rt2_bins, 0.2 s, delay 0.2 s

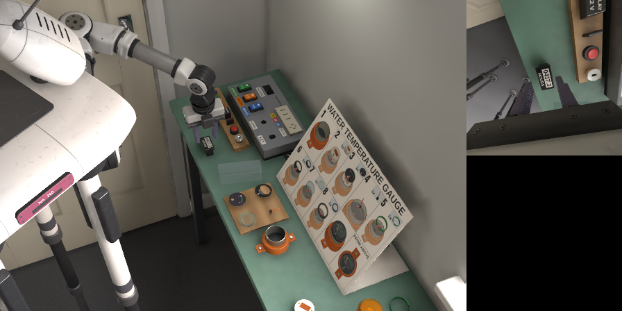R 591 -36 69, 0 1 -100, 86 -51 -1, 43. Base. Camera -347 -982 1514, 49 44 -76, 64 -77 -3

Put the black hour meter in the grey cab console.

0 130 126 116 128 128 128 156 128 128 128
